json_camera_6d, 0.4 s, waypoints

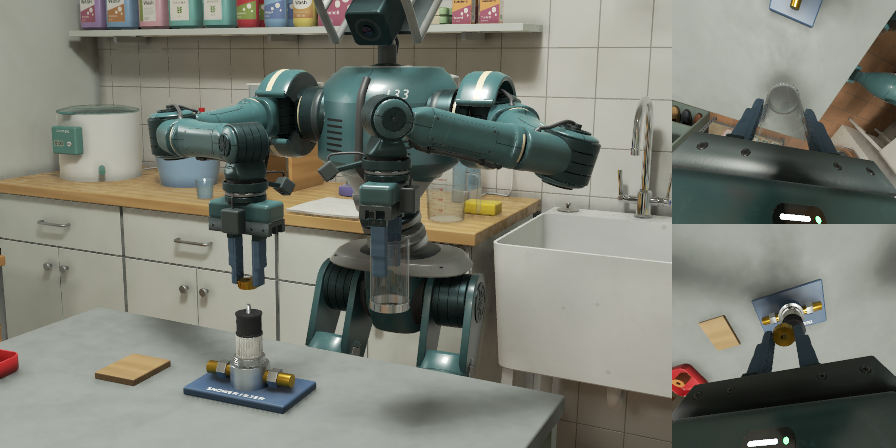R -137 82 1341, 1 98 21, 88 9 -47, 28. L 73 56 1239, 1 98 20, 34 -19 92, 56. Base. Camera 528, 0 -98 -20
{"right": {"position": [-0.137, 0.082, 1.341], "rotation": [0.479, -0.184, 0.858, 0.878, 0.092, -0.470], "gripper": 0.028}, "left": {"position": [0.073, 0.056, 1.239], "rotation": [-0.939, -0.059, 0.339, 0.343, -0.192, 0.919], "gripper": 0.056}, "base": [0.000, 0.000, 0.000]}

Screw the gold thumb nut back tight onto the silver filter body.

{"right": {"position": [-0.136, 0.096, 1.323], "rotation": [0.361, -0.184, 0.914, 0.932, 0.070, -0.355], "gripper": 0.000}, "left": {"position": [0.073, 0.055, 1.239], "rotation": [-0.939, -0.059, 0.339, 0.343, -0.192, 0.919], "gripper": 0.046}, "base": [0.000, 0.000, 0.000]}
